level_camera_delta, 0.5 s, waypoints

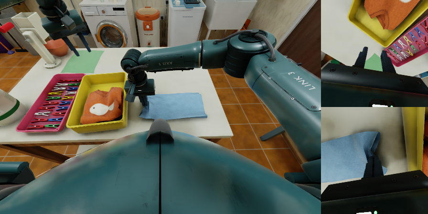R -71 435 327, 7 100 -2, -100 7 -1, 2. L -315 264 463, 1 99 13, -85 8 -51, 36. Base. Head 0 55. Camera 1355, 0 82 57, 100 0 0

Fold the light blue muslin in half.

R535439504500498502499 L500500500 B500500500 E500500
